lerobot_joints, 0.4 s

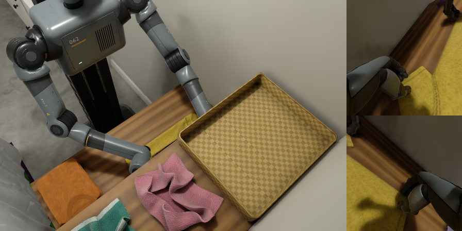R joints 26 13 -38 67 0 -51 46, 645 -97 798, 1 0 -100, 100 1 1, 23, tips 17 27 124, 25 67 124, 6 66 124, -14 67 121. L joints 43 18 -29 41 53 -40 -25, 714 189 798, 1 -3 -100, -86 51 -3, 23, tips 17 -27 123, 25 -67 124, 6 -66 124, -14 -67 121. Torso joints 751. Base. Camera 875 -259 2010, -37 33 -87, 64 77 2
{"right_j1.pos": 26.0, "right_j2.pos": 12.5, "right_j3.pos": -38.1, "right_j4.pos": 67.0, "right_j5.pos": -0.4, "right_j6.pos": -51.1, "right_j7.pos": 46.4, "right_grip.pos": 24, "right_thumb_x.pos": 17.0, "right_thumb_y.pos": 27.1, "right_thumb_z.pos": 123.5, "right_index_x.pos": 25.3, "right_index_y.pos": 66.8, "right_index_z.pos": 124.2, "right_middle_x.pos": 5.6, "right_middle_y.pos": 66.1, "right_middle_z.pos": 124.2, "right_ring_x.pos": -14.3, "right_ring_y.pos": 66.8, "right_ring_z.pos": 121.0, "left_j1.pos": 43.0, "left_j2.pos": 17.9, "left_j3.pos": -28.5, "left_j4.pos": 41.3, "left_j5.pos": 53.1, "left_j6.pos": -40.0, "left_j7.pos": -24.8, "left_grip.pos": 24, "left_thumb_x.pos": 16.9, "left_thumb_y.pos": -27.4, "left_thumb_z.pos": 123.3, "left_index_x.pos": 25.3, "left_index_y.pos": -66.6, "left_index_z.pos": 124.3, "left_middle_x.pos": 5.6, "left_middle_y.pos": -66.5, "left_middle_z.pos": 124.4, "left_ring_x.pos": -14.4, "left_ring_y.pos": -66.9, "left_ring_z.pos": 121.3, "t1.pos": 750.5, "forward.pos": 0.0, "left.pos": 0.0, "turn_left.pos": 0.0}

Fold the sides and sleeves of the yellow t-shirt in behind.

{"right_j1.pos": 25.9, "right_j2.pos": 12.5, "right_j3.pos": -38.2, "right_j4.pos": 66.7, "right_j5.pos": -0.5, "right_j6.pos": -50.9, "right_j7.pos": 46.5, "right_grip.pos": 17, "right_thumb_x.pos": 16.9, "right_thumb_y.pos": 31.2, "right_thumb_z.pos": 123.0, "right_index_x.pos": 25.3, "right_index_y.pos": 66.3, "right_index_z.pos": 124.2, "right_middle_x.pos": 5.6, "right_middle_y.pos": 65.1, "right_middle_z.pos": 124.2, "right_ring_x.pos": -14.3, "right_ring_y.pos": 62.7, "right_ring_z.pos": 121.0, "left_j1.pos": 43.1, "left_j2.pos": 17.7, "left_j3.pos": -28.7, "left_j4.pos": 40.7, "left_j5.pos": 53.0, "left_j6.pos": -40.0, "left_j7.pos": -24.8, "left_grip.pos": 4, "left_thumb_x.pos": 18.8, "left_thumb_y.pos": -45.5, "left_thumb_z.pos": 117.8, "left_index_x.pos": 24.8, "left_index_y.pos": -57.0, "left_index_z.pos": 121.8, "left_middle_x.pos": 5.6, "left_middle_y.pos": -61.4, "left_middle_z.pos": 122.4, "left_ring_x.pos": -14.4, "left_ring_y.pos": -62.4, "left_ring_z.pos": 121.3, "t1.pos": 750.2, "forward.pos": 0.0, "left.pos": 0.0, "turn_left.pos": 0.0}
